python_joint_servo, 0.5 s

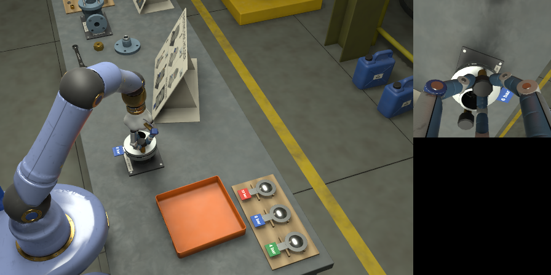R joints -8 33 39 110 -28 48 -109, 396 270 144, 0 -1 -100, -99 15 0, 26, tips 0 -20 147, 18 10 146, -18 11 147. Torso joints 562. Base. Camera 284 -742 1222, 22 65 -73, 95 -32 0
arm.servo_j([-0.143, 0.569, 0.683, 1.914, -0.485, 0.842, -1.900])
arm.gripper.move(0.026)
arm.move_thumb(0.000, -0.020, 0.147)
arm.move_index(0.018, 0.010, 0.146)
arm.move_middle(-0.018, 0.011, 0.147)
torso.move(0.562)
base.move(0.000, 0.000, 0.000)

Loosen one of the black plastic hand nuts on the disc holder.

arm.servo_j([0.000, 0.648, 0.889, 1.916, -0.655, 0.905, -2.658])
arm.gripper.move(0.011)
arm.move_thumb(0.000, -0.002, 0.138)
arm.move_index(-0.002, -0.001, 0.135)
arm.move_middle(0.003, -0.004, 0.134)
